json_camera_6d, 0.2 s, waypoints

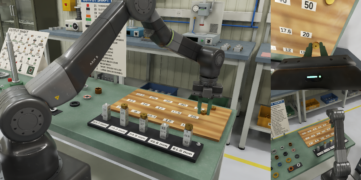R 279 87 948, -2 93 37, 97 11 -21, 24. Base. Camera 468, 2 -93 -37
{"arm": {"position": [0.279, 0.087, 0.948], "rotation": [0.238, -0.352, 0.905, 0.971, 0.109, -0.213], "gripper": 0.024}, "base": [0.000, 0.000, 0.000]}

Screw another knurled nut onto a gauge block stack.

{"arm": {"position": [0.244, 0.086, 0.925], "rotation": [-0.108, -0.367, 0.924, 0.994, -0.017, 0.110], "gripper": 0.000}, "base": [0.000, 0.000, 0.000]}
